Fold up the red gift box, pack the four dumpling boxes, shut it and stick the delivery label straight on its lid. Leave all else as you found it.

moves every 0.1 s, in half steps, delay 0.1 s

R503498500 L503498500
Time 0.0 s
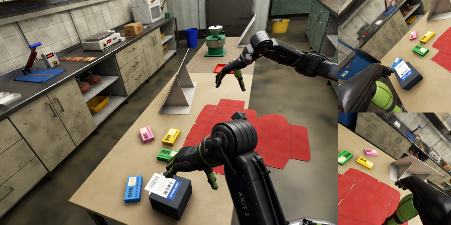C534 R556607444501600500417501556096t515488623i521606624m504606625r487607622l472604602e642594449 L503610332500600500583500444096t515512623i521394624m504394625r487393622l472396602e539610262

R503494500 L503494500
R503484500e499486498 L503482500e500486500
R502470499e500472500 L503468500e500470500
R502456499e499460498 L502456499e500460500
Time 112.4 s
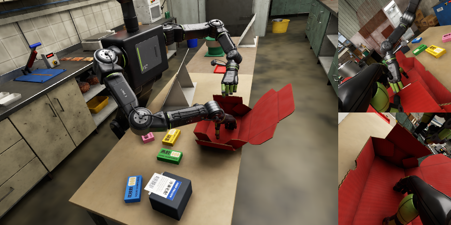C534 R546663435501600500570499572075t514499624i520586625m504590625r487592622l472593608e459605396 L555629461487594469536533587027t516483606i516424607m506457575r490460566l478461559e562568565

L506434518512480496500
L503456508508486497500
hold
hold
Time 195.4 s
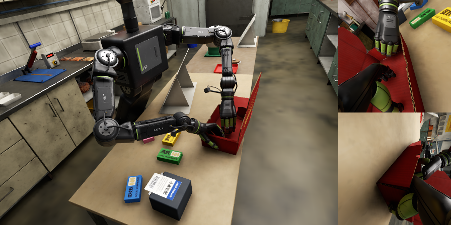C534 R534660410554573458550513586012t514531624i520559626m504557625r487555621l472554609e428605385 L551661443501600498520501598072t509495624i520411625m503403625r488408622l472407608e565573529

Lt506496501i501501500m501502500
L490528513504500502500t506498501i501500500
Rt499502500i501498499 Lt506499501i501499500
Lm500500501
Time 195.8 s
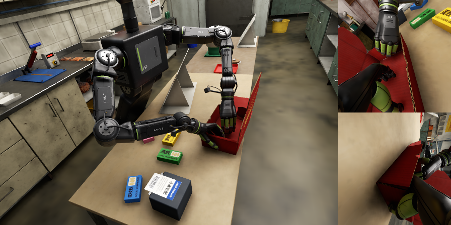C534 R534660410554573458550513586011t514532624i520558625m504557625r487555621l472554609e429605385 L551661443501600499520501598072t509495624i520412625m504405625r488408622l472407608e565573529

R499498498498500497500t499499500i501501500m500503500r500503500l500503500 Lt506500501m500499501
R498496494493498490500i500501500 Li501498500
R501494492492498489500t500498500i500501500m500502500
R507494490493498490500t501500500i499500499
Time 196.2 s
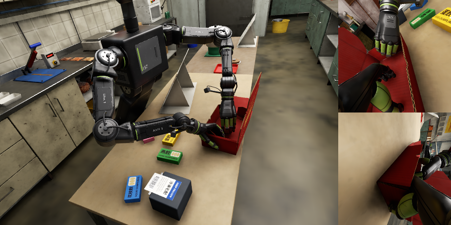C534 R534660410556571457550513586013t514532624i521560625m504559625r487556621l473555609e427606385 L551661443501600498520501598072t509496624i520412625m504405625r488408622l472407608e565573529

R513498487495498494500
R516498485496500495500 Lt506501500
R518500484498500497500 L493528513
R519500485498500497500i500498500
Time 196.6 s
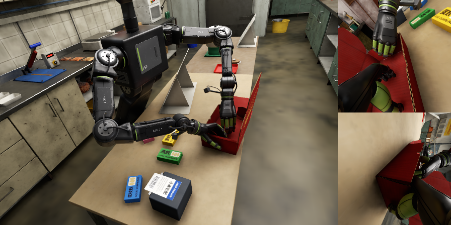C534 R537658407561565454550514586015t514531624i520562625m504560625r487558621l472557609e428606385 L551661443501600498520501598072t509495624i520411625m504405625r488408622l472407608e565573529

R516500488
Lt506501501
Ri500497500
hold
